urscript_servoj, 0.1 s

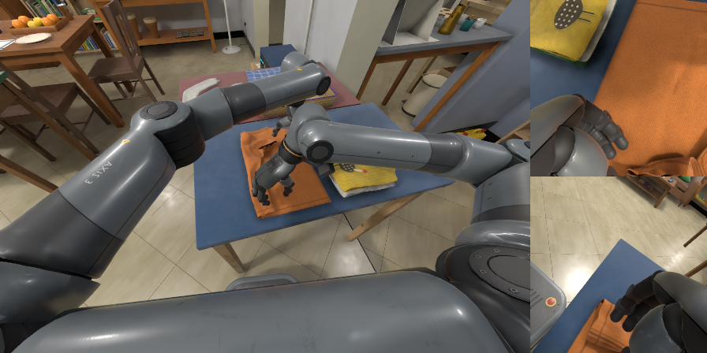R joints 51 67 -53 140 94 -70 -18, 358 -63 59, -5 -17 -98, -15 98 -16, 41, tips 16 18 123, 26 76 125, 6 75 125, -15 76 121. L joints 89 4 -72 52 87 -87 -48, 589 -111 62, 21 53 -82, 31 76 57, 29, tips 17 -24 124, 26 -70 125, 6 -70 125, -15 -70 121. Torso joints 534. Camera 122 -8 498, 57 -6 -82, -10 -99 0
servoj([0.8907, 1.1685, -0.9167, 2.4450, 1.6370, -1.2158, -0.3171]) # right
rq_move(146) # right
set_thumb([0.016, 0.018, 0.123]) # right
set_index([0.026, 0.076, 0.125]) # right
set_middle([0.006, 0.075, 0.125]) # right
set_ring([-0.015, 0.076, 0.121]) # right
servoj([1.5600, 0.0689, -1.2525, 0.8990, 1.5255, -1.5240, -0.8342]) # left
rq_move(178) # left
set_thumb([0.017, -0.024, 0.124]) # left
set_index([0.026, -0.070, 0.125]) # left
set_middle([0.006, -0.070, 0.125]) # left
set_ring([-0.015, -0.070, 0.121]) # left
set_torso([0.534])

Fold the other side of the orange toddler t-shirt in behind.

servoj([0.8901, 1.1733, -0.9126, 2.4468, 1.6422, -1.2163, -0.3193]) # right
rq_move(145) # right
set_ring([-0.015, 0.075, 0.121]) # right
servoj([1.5586, 0.0723, -1.2521, 0.8996, 1.5248, -1.5243, -0.8372]) # left
rq_move(177) # left
set_index([0.026, -0.069, 0.125]) # left
